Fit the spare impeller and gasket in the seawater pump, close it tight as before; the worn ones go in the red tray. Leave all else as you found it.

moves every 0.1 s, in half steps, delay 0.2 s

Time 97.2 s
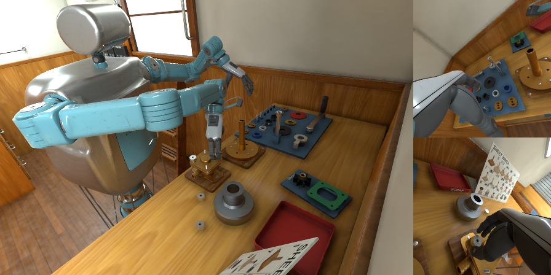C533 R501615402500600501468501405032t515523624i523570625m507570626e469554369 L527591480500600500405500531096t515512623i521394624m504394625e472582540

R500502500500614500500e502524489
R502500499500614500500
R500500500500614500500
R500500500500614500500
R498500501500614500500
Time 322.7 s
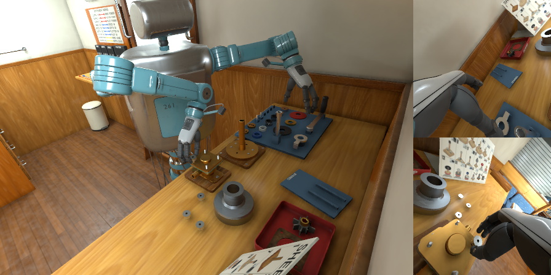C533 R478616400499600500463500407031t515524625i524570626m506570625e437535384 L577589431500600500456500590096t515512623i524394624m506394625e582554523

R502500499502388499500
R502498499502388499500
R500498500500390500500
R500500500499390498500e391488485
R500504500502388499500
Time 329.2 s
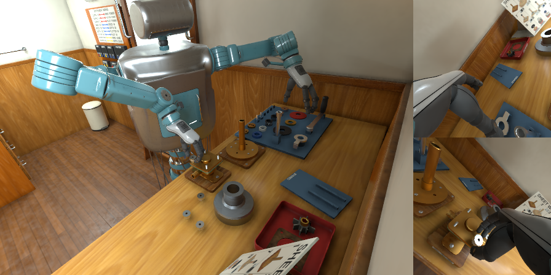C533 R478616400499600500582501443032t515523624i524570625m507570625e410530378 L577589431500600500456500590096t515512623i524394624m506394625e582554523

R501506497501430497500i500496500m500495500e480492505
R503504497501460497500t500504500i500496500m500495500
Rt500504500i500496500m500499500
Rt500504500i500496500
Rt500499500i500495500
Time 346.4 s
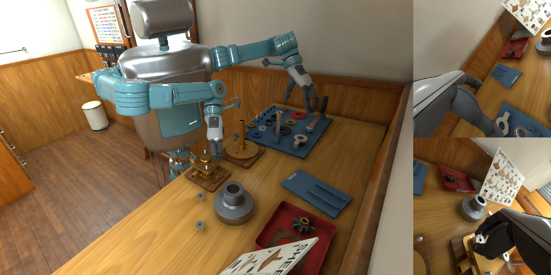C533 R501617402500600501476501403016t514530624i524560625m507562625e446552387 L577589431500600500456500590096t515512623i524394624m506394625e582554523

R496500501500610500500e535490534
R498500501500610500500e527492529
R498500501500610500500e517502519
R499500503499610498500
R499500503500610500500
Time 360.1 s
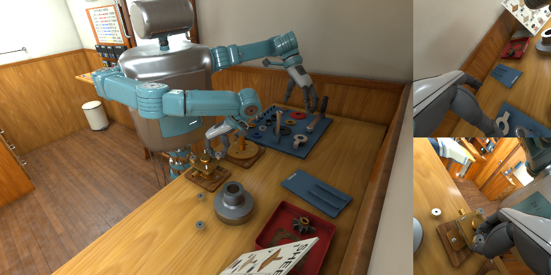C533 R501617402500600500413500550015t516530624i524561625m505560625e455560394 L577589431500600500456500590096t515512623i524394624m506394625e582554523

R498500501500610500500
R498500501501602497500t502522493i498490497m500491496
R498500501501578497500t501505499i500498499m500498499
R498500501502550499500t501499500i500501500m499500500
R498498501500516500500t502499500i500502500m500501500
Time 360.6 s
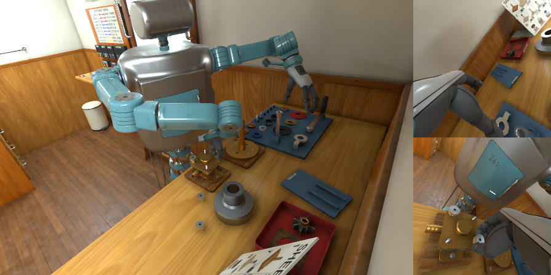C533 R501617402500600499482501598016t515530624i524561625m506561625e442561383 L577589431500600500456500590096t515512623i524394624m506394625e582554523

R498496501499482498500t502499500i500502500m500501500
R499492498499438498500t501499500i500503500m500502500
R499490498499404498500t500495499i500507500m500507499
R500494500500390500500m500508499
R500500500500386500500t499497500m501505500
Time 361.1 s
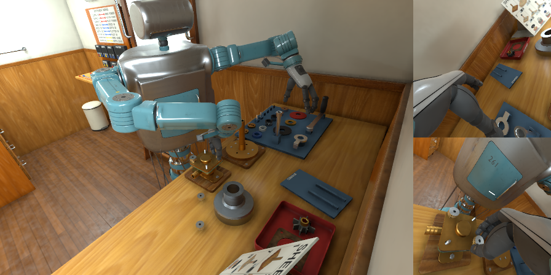C533 R500616402501600500458500591025t516526625i524565625m506565625e445561386 L577589431500600500456500590096t515512623i524394624m506394625e582554523

R500500500500386500500t499500500
R499500498497386499500
R501500497497388499500t500501500e520468523
R500500500498388501500
R500500500500388500500e497478497
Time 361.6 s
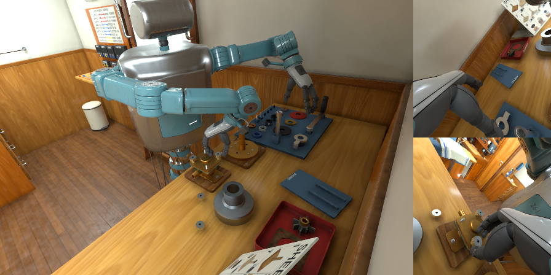C533 R500616402501600500402501519032t515523624i524569625m507570625e456558395 L577589431500600500456500590096t515512623i524394624m506394625e582554523

R500500500500388500500e483494482
R501500497500390500500e474498473
R502500499500390500500e468500469
R502500499500388500500e457500462
R500500500500388500500e444510454
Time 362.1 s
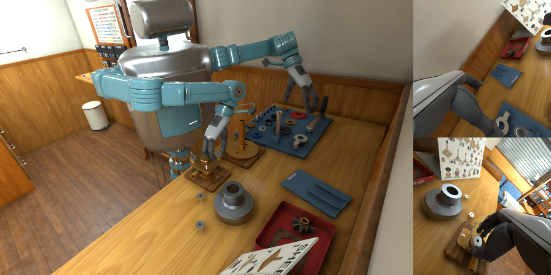C533 R501616401500600501441501419031t515524624i524569625m507570625e453553392 L577589431500600500456500590096t515512623i524394624m506394625e582554523

R500500500500390500500e434512451
R500500500500390500500
R501500502500388500500
R501500502500388500500
R500500500500388500500
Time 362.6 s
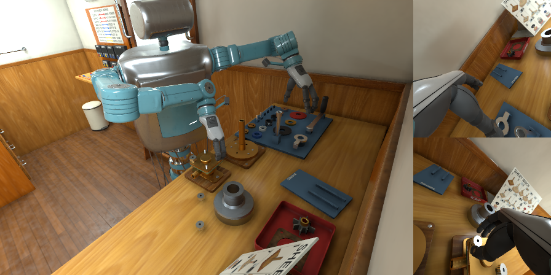C533 R501616402500600500540500408031t515524624i524569625m507570625e435552380 L577589431500600500456500590096t515512623i524394624m506394625e582554523

R500502500501390502500
R498504501501394502500
R498506501503400501500t500502500i500498500m500497500
R499508498502414499500t500505500i500496500m500495500
R503506497501430497500m500495500
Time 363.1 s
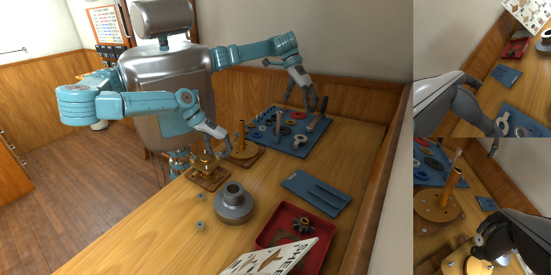C533 R500616402498600499599501484030t515524624i524569625m507570625e414549374 L577589431500600500456500590096t515512623i524394624m506394625e582554523

R503504497502460499500t500504500i500496500m500495500
R502502499502486499500t500504500i500496500m500495500
Rt500499500i500496500m500495500
Ri500496500m500500499
R500502500500504500500t500501500i499500500m500498499
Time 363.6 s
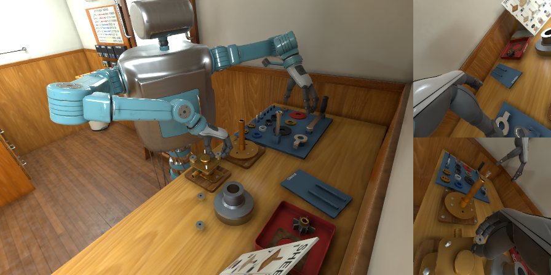C533 R501617402500600500599500517020t515528625i524563625m507564626e412548373 L577589431500600500456500590096t515512623i524394624m506394625e582554523

R497502499499522503500t501514497i499496499m499493498
R498502501501546502500t502525492i498491497m499488496
R500502500500576500500t502524491i498488496m499487494e516536499
R499500498500600500500t503525490i498487495m499486493
R501500497500610500500t504528489i498486495m499484493
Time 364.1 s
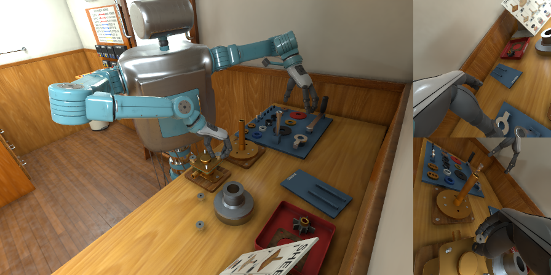C533 R501617402499600500600501493016t515531624i524562625m506563626e413548373 L577589431500600500456500590096t515512623i524394624m506394625e582554523

R501500497498612501500t503529488i497485494m500484493
R499500498498612501500
R499500498500612500500e595512541
R499500498500612500500e590500547
R499500498498612501500
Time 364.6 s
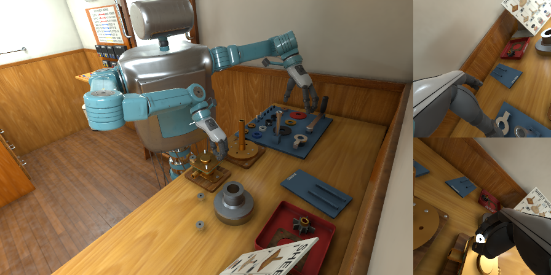C533 R501617402499600501548501412016t515531624i524561625m506562625e430556377 L577589431500600500456500590096t515512623i524394624m506394625e582554523

R497500499498610501500
R497500499498610501500e557512544
R497500499498610501500e548486541
R497500499498610501500e543478540
R496500499500610500500e532484531
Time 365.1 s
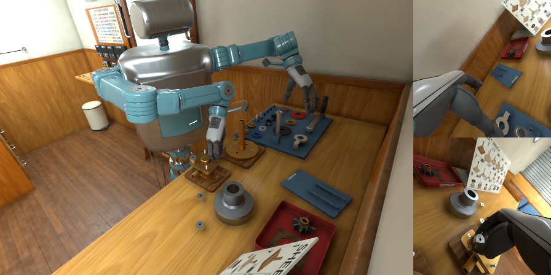C533 R501617402500600501450501414016t515531624i524561625m507561625e450559389 L577589431500600500456500590096t515512623i524394624m506394625e582554523

R496500499500610500500e520496523
R496500499500610500500
R496500499500610500500e503516501
R496500501500610500500
R498500501500610500500
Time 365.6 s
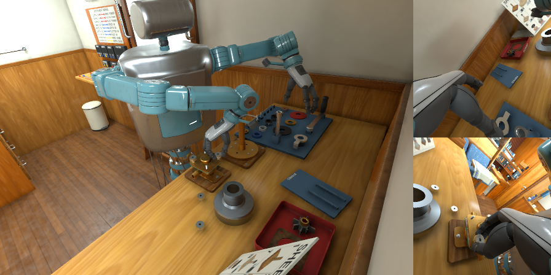C533 R501617402500600500400500508016t515530624i523561625m507561625e458558397 L577589431500600500456500590096t515512623i524394624m506394625e582554523

R498500501500612500500
R498500501499612498500
R498500501499610498500
R498500501502606499500t503524491i499490496m499489495
R498500501502584499500t501508498i500497499m500496499
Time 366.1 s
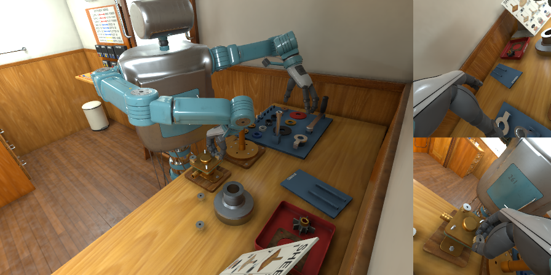C533 R501618402500600499446501584016t515530624i523561625m507561625e450561390 L577589431500600500456500590096t515512623i524394624m506394625e582554523

R498498501501556497500t500499500i500501500m500501500
R498498501499522498500t501499500i499502500
R500496500499490498500t501499500i499503500m500501499
R500494500500446500500t501499499i500503500m500502499
R499490498500410500500t501495500i500506501m500506500
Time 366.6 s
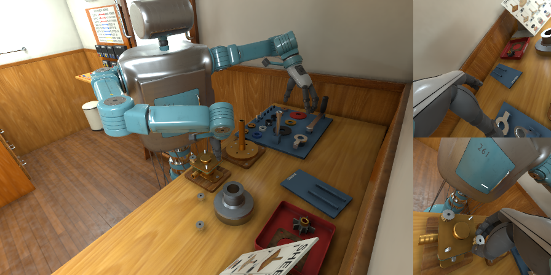C533 R500617402500600500492501600021t514527625i523562624m507563625e437562381 L577589431500600500456500590096t515512623i524394624m506394625e582554523

R500492500500392500500t501495500m500507500
R500498500499386498500i500504500m500505500
R499500498499386498500t500499500i500502500
R501500497498388501500t500501500
R501500497498388501500e526470527
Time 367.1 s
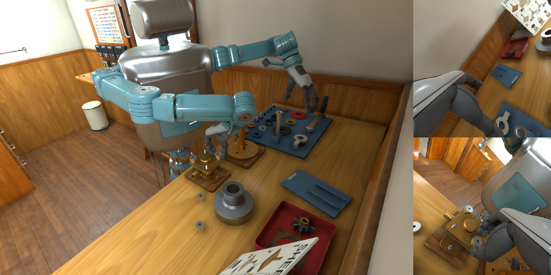C533 R500616402501600501415500552032t515522624i523569625m507570625e454560393 L577589431500600500456500590096t515512623i524394624m506394625e582554523

R500500500498388501500
R499500498500388500500e495474498
R500500500500388500500e484492484
R502500499500388500500
R502500499500390500500i500501500e468498469
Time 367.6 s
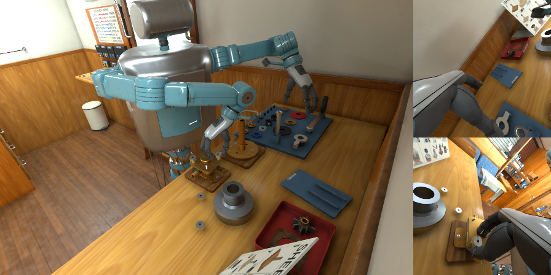C533 R500616402500600500412500453032t515523624i523569625m507570625e456554395 L577589431500600500456500590096t515512623i524394624m506394625e582554523

R500500500500390500500e460500463
R500502500502388499500e446510455
R500500500500388500500e437516452
R500500500500390500500
R500500500500390500500
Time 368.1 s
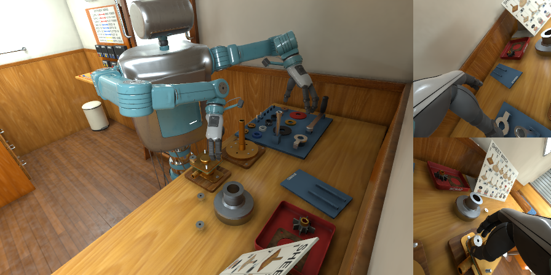C533 R501616401500600500496500400032t515523624i523570625m507570625e444554385 L577589431500600500456500590096t515512623i524394624m506394625e582554523

R500498500500388500500
R501500502500388500500
R500500500502390499500
R500504500503394501500
R500506500501396502500t500502500i500499500m500499500
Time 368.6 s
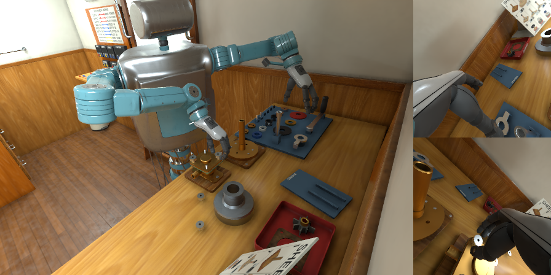C533 R501616402499600500583500445032t515523624i523570625m507570625e421550375 L577589431500600500456500590096t515512623i524394624m506394625e582554523

R500508500502410499500t500505500i500496500m500496500
R501508497502426499500t500505500
R503504497501454497500t500504500i500496500m500496500
Rt500504500i500495500m500496500
Rt500499500m500496500
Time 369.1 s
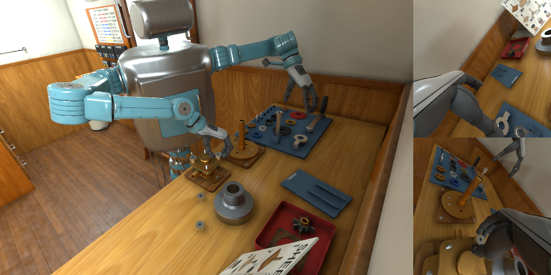C533 R501617402500600499599500515023t516528624i523566625m507566625e412548373 L577589431500600500456500590096t515512623i524394624m506394625e582554523

Ri500495500m500496500
Ri500495500m500501500
R497502499501518502500t500506499i500499500m500499500
R497502499501542502500t501518495i499494498m499493497
R498502501499570503500t502527491i498488495m499487495e512534498
R500502500498594501500t502522492i498488495m499488495
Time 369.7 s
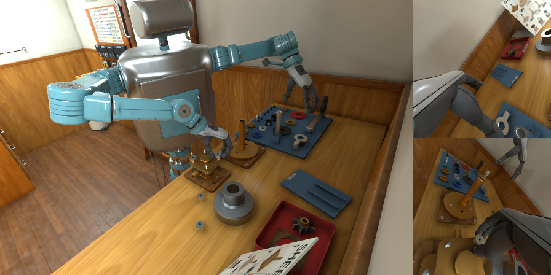C533 R501617402500600500599500511020t516528624i524562626m507564625e412548373 L577589431500600500456500590096t515512623i524394624m506394625e582554523

R501500497499608498500t503523492i498487495m499488495
R501500497499612498500t504525490i497486495m499486494
R501500496500612500500t504529488i497485494m500486493
R499500496500612500500e596506539
R499500496498612501500e594500546
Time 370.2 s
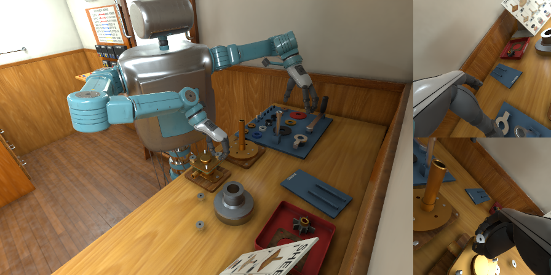C533 R501618402500600501568501427016t515531624i524561625m505562625e429556377 L577589431500600500456500590096t515512623i524394624m506394625e582554523

R499500496498612501500m499487494
R497500497498612501500
R497500497498610501500e560512545
R497500499501610502500e553484543
R496500499500610500500e545474539
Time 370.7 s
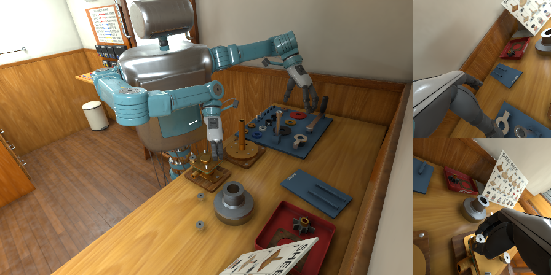C533 R501618402500600501472501404015t516531624i524561625m506562624e449559389 L577589431500600500456500590096t515512623i524394624m506394625e582554523

R496500499498610501500e535484534
R496500499500612500500e528496526
R496500499500612500500e516506516
R496500499500610500500
R496500501500610500500
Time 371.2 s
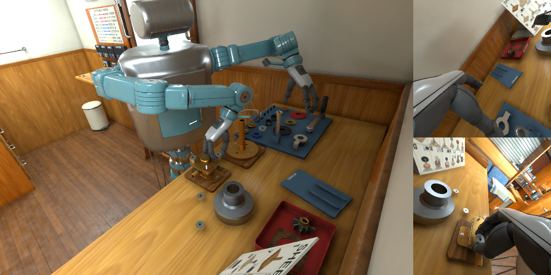C533 R501618402500600500407500464015t516531624i524561625m506562624e457556396 L577589431500600500456500590096t515512623i524394624m506394625e582554523

R496500501502610499500
R496500501502610499500
R496500501502612499500
R498500501502612499500
R499500503502610499500t502526490i498488496m500489496e418502441
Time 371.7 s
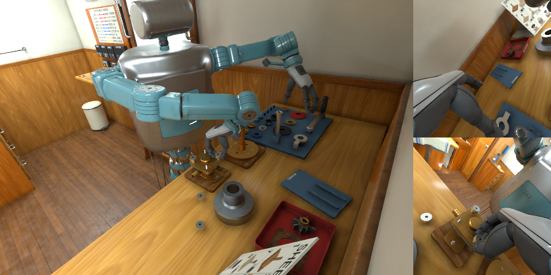C533 R501618402500600499427501568016t516530624i524560625m506561624e451562390 L577589431500600500456500590096t515512623i524394624m506394625e582554523

R499500503502590499500t501511497i499495499m500495499
R499500503502562499500t501500500i500501500m500500499
R499498503t501499500m500500499
R500498500499498498500t501499500i500502500m500502500
R500494500499456498500t501499500i500503500m500502500
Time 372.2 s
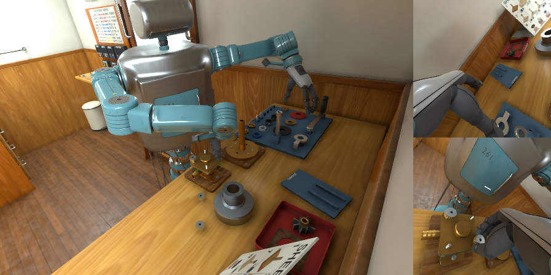C533 R500618402499600500495500600019t515528625i524561625m506563625e436562380 L577589431500600500456500590096t515512623i524394624m506394625e582554523

R500490500499414498500t501496500i500505500m500505500
R500492500500392500500t501495499i500506500m500507500
R499496498500388500500t500496499m500505500
R499498498500388500500t500499500i500503501
R499500498498388501500
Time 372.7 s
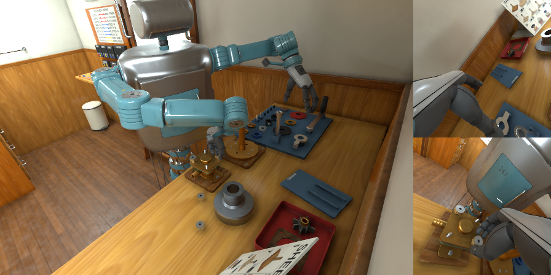C533 R500616402501600500438500578030t516524624i524567625m506569625e451560391 L577589431500600500456500590096t515512623i524394624m506394625e582554523

R501500497498386501500
R502500499498388501500e514466516
R500500500500388500500e500472500
R499500498500388500500m500500501e487486486
R501500497500388500500e478490478
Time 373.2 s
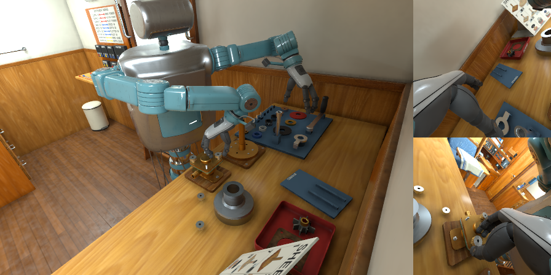C533 R500616402500600500401500487032t516523624i524569626m506570625e458554397 L577589431500600500456500590096t515512623i524394624m506394625e582554523

R502500499500390500500e469496471
R501500502502390499500e460498463
R501500502502388499500e449506456
R500500500500388500500e436516450
R500500500500390500500
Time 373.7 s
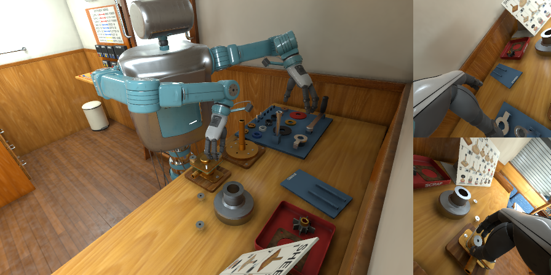C533 R501616402500600501452500412032t516523624i524569626m506570626e451553391 L577589431500600500456500590096t515512623i524394624m506394625e582554523

R500500500500390500500
R500500500500388500500
R500500500500388500500
R500500500500390500500
R500502500500392500500
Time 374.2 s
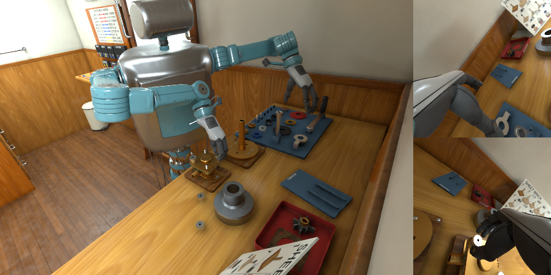C533 R501616402499600500560500420032t516523624i524569626m506570626e427550377 L577589431500600500456500590096t515512623i524394624m506394625e582554523

R500506500503396501500t499501500i499498500m500499500
R500508500503408501500t499505500i499493500m500494500
R501508497502422499500
R501506497501448497500t500504500i500493499m500494499
R501502497501478497500t500504500i500493499m500494499
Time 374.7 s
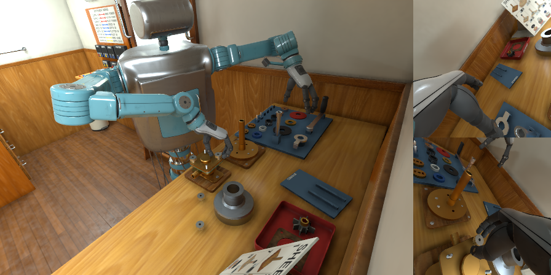C533 R500617402499600499600501493028t515525624i524567626m506568626e413548374 L577589431500600500456500590096t515512623i524394624m506394625e582554523

R499502498500494500500t500504500i500499500m500494500
Rt500506499i499496499m500497499
R500502500t501518494i498490496m500493496
Rt503529488i498484494m499487493
R500502500501514502500t503527489i498486494m499488494
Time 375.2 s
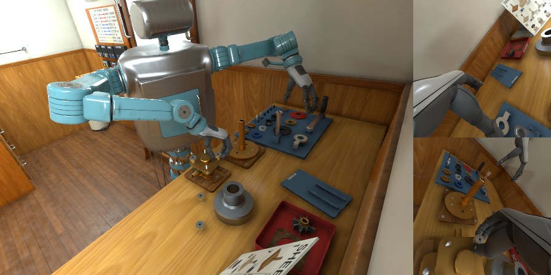C533 R501617402500600499599500517019t515529625i524562626m506563626e412547373 L577589431500600500456500590096t515512623i524394624m506394625e582554523

R500500500501536502500t502520493i498489496m500491496
R500502500500564500500m500491496e508532497
R499502498500592500500
R499500498500608500500t503522492i497488496m499490496
R499500498498612501500t503525490i497486495m499488495
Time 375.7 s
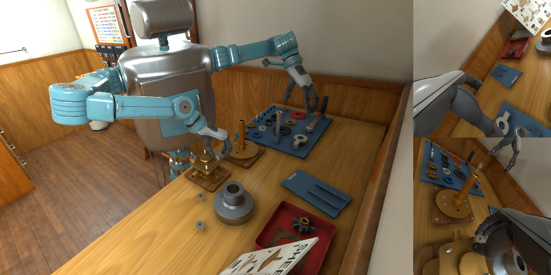C533 R501618402499600500598501483016t515531624i524561625m506562625e415552373 L577589431500600500456500590096t515512623i524394624m506394625e582554523

R499500498497612499500t503528488i497485494m499487494
R499500498499612498500t504529488i497484494m500486494
R499500496500612500500e591510543
R499500496499612503500e584504547
R497500499499610503500
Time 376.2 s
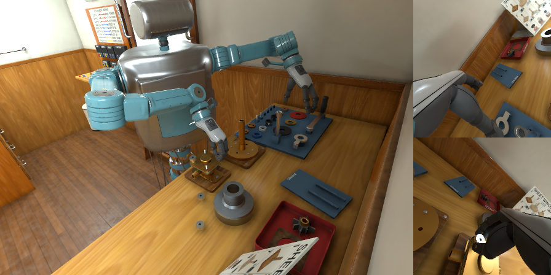C533 R501618402500600501537501407016t515531624i524561625m506562625e438557381 L577589431500600500456500590096t515512623i524394624m506394625e582554523

R497500499498610501500e559520543
R497500499500610500500e552496541
R497500499500610500500e545478539
R496500499498610501500e535482534
R496500499498610501500e527492529
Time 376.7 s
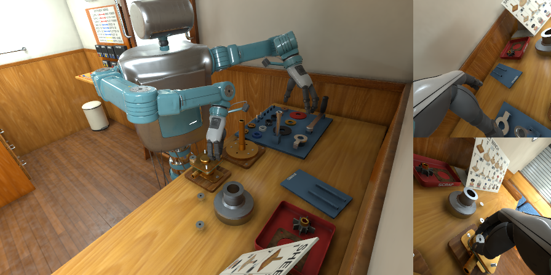C533 R501618402500600501448501415016t515531624i524561625m507562625e451558390 L577589431500600500456500590096t515512623i524394624m506394625e582554523

R496500499500610500500e517502518
R496500501500610500500
R496500501500602500500
R499500503500590500500
R499500503501576497500t509531487i497487495
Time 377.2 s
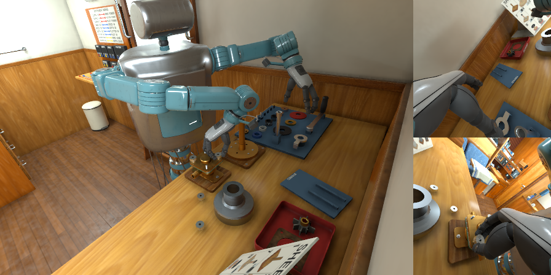C533 R501618401500600500400500499016t513530624i524559625m507562625e458557397 L577589431500600500456500590096t515512623i524394624m506394625e582554523

R499500503501564497500
R499500504500544500500
Rt513531487m498485493
hold
Rt515531487
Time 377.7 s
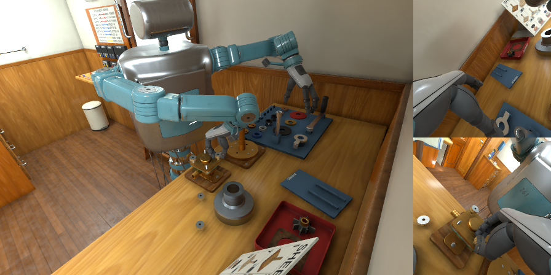C533 R500618401499600500420500560015t508530623i524558625m507562625e454561393 L577589431500600500456500590096t515512623i524394624m506394625e582554523

R501500504501502497500
R501500504501524497500t516531487
R499500504501562497500
R501500504499564498500
R504500505501534497500
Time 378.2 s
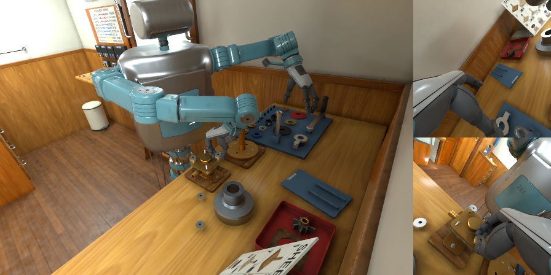C533 R500618401500600500429500570016t510530624i524558625m506563625e451562390 L577589431500600500456500590096t515512623i524394624m506394625e582554523

Rt498522491i498489496m499480491
Rt493511495m499485494
Rt496511495i499488495
R511500501t495508497i499491496m499489495
Rt492494502i500501499m500499498
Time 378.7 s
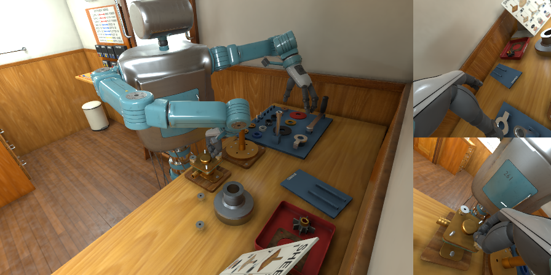C533 R499618402499600500446499584000t526549618i522555624m506559625e448563388 L576589431500600500456500590096t515512623i524394624m506394625e582554523

Rt490479506i501512501m501509500
Rt489474506i501515501m501512501
Rt487469506i501514501m501511501
Rt485466506i500506501m500505501
Rt483465504i500502500
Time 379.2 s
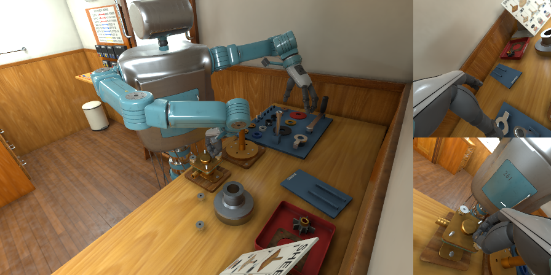C533 R499618402499600501447499585004t527546619i524565625m506566625e448562388 L576588431500600500456500590096t515512623i524394624m506394625e582554523

Rt481463504
Rt479461503
Rt477467500
Rt499504500
Rt507517501
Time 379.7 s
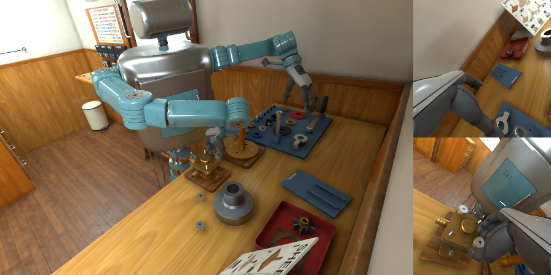C533 R501618402500600501447500585050t509506624i524571625m506571626e448562388 L577589431500600500456500590096t515512623i524394624m506394625e582554523

Rt509519501
Rt506511500
hold
hold
R500494500
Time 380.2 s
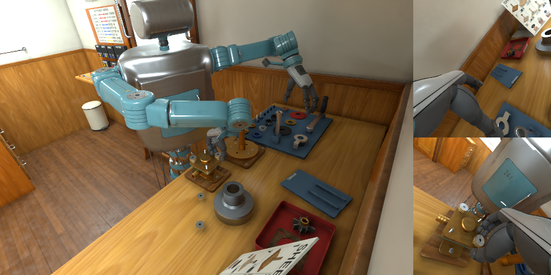C533 R501618402500600500446500584035t514521624i524571625m506571626e448562388 L577589431500600500456500590096t515512623i524394624m506394625e582554523

R500486500
R500476500
R500468500
R494474487500482500500
R483488470500454500500
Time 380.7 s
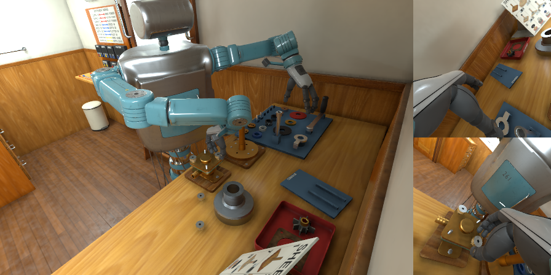C533 R500614402501600500446500584034t515522624i524571625m506571626e448560388 L577589431500600500456500590096t515512623i524394624m506394625e582554523

R477496459500436500500
R477496457498430501500e512476511
R474502450498420501500e505464507
R468510439500404500500e492466496
R464528432500394500500e474490479
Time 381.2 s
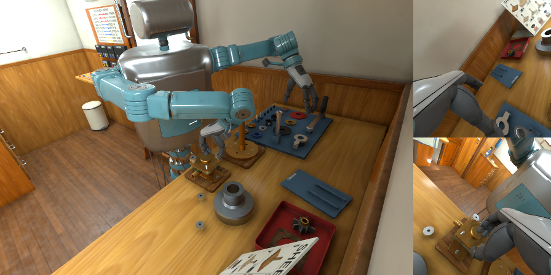C533 R496611393501600500413501550034t515522624i524571625m506571626e450554390 L577589431500600500456500590096t515512623i524394624m506394625e582554523

R463548430500392500500e457514466
R466558440500400500500e457504468
R472556448500414500500e459488474
R481540464500440500500e471488483
R490522482500470500500
